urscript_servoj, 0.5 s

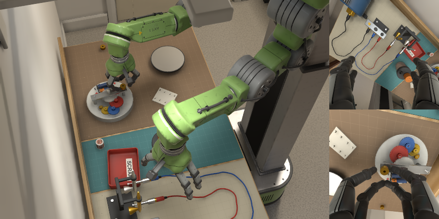R joints -22 8 24 75 122 139 136, 500 -51 83, 1 -8 -100, 98 18 0, 30, tips 18 -23 146, 18 23 146, -18 7 146, -18 -4 146. L joints 30 -9 93 34 108 162 -156, 455 415 271, 0 0 -100, 60 -80 0, 126, tips 18 74 147, 18 -74 147, -18 -74 147, -18 74 147. Torso joints 780. Base. Camera 616 910 1347, -15 -54 -83, -97 26 1
servoj([-0.3796, 0.1452, 0.4257, 1.3079, 2.1244, 2.4327, 2.3766]) # right
rq_move(194) # right
set_thumb([0.018, -0.023, 0.146]) # right
set_index([0.018, 0.023, 0.146]) # right
set_middle([-0.018, 0.007, 0.146]) # right
set_ring([-0.018, -0.004, 0.146]) # right
servoj([0.5279, -0.1631, 1.6154, 0.6010, 1.8773, 2.8327, -2.7267]) # left
rq_move(0) # left
set_thumb([0.018, 0.074, 0.147]) # left
set_index([0.018, -0.074, 0.147]) # left
set_middle([-0.018, -0.074, 0.147]) # left
set_ring([-0.018, 0.074, 0.147]) # left
set_torso([0.780])
set_base([0.000, 0.000, 0.0000])

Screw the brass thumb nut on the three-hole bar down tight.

servoj([-0.3774, 0.0880, 0.5122, 1.2723, 2.2767, 2.2569, 1.3778]) # right
rq_move(195) # right
set_middle([-0.018, -0.010, 0.138]) # right
set_ring([-0.018, 0.013, 0.137]) # right
